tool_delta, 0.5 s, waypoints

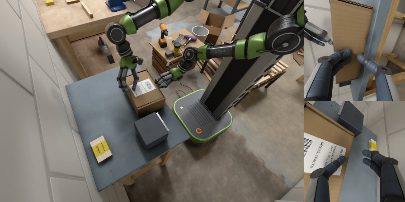R -94 539 405, 4 64 -77, -55 -63 -55, 40, tips 0 -29 145, 12 28 147, -12 28 147. L 46 624 486, -83 31 -47, 27 95 15, 13, tips 0 15 145, 12 -15 147, -12 -15 147. Base. Camera 662, 2 85 53, 100 -2 0

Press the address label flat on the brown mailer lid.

R519463495499498502500t500500500i500500500m500500500 L500500500500500500501t500500500i500501500m500500500 B500500500
